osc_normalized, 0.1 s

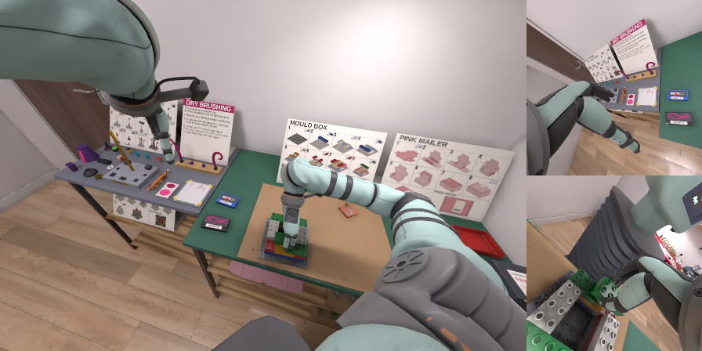R 291 -270 110, -1 -1 -100, -73 69 0, 27, tips 13 18 104, 17 57 105, 3 58 105. L 476 -43 397, 0 0 -100, -100 0 0, 81, tips 13 10 103, 18 -89 104, 3 -90 105. Base. Camera 121 -47 599, 62 -41 -67, -52 -85 5

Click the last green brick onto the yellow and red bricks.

[0.023, 0.035, -0.012, 0.000, 0.000, 0.000, 0.68, 0.000, 0.000, 0.000, 0.000, 0.000, 0.000, 0.000, 0.000, 0.000, 0.000, 0.000, 0.000, 0.000, 0.000, 0.000, -1.00, 0.000, 0.000, 0.000, 0.000, 0.000, 0.000, 0.000, 0.000, 0.000, 0.000, 0.000, 0.000]
